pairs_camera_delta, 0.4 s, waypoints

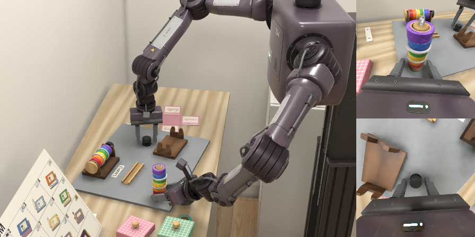R -112 73 2127, 0 86 50, -99 7 -13, 48. L -50 231 1852, -68 16 71, 62 -39 68, 58. Base. Camera 1171, 1 -86 -50

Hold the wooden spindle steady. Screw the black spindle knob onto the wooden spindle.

R: position x=+0 y=+0 z=+0 rotation rx=+0.0 ry=-0.1 rz=+0.1 | L: position x=-7 y=+5 z=+9 | base forward=+0 left=+0 turn_left=+0.0
